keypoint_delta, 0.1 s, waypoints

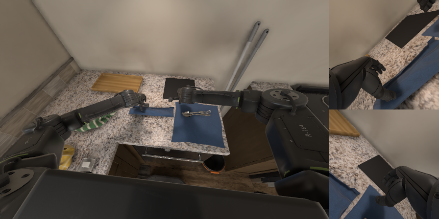R 93 529 456, 0 99 12, 1 -12 99, 35, tips 12 16 104, 18 63 105, 3 63 105, -10 63 102, -23 66 92. L -137 555 433, 1 100 4, -13 4 -99, 58, tips 13 -4 105, 18 -74 105, 3 -75 105, -11 -75 102, -23 -75 92. Base. Head 6 54. Camera 1541, 0 81 58, 100 0 0

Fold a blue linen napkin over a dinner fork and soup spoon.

R500501501501500495499499504t500500500i500500500m500500500r500500500l500500500 L534521482501498491498502500t500500500i500501500m500500500r500500500l500499500 B501500500 E499500
